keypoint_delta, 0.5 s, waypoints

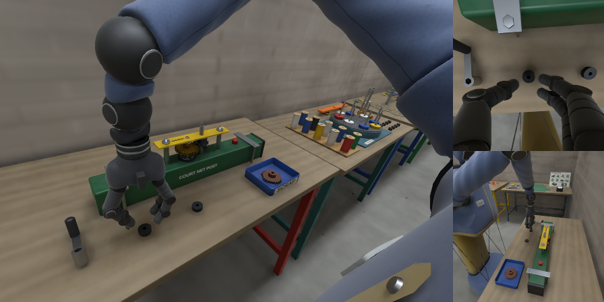R -150 408 353, 1 100 0, 86 -1 51, 35, tips 0 -30 177, 15 28 178, -15 28 178. Camera 472, 6 51 86, 99 -11 0

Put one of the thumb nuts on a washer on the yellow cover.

R499519501496501498503501503t500499500i500500500m500500500
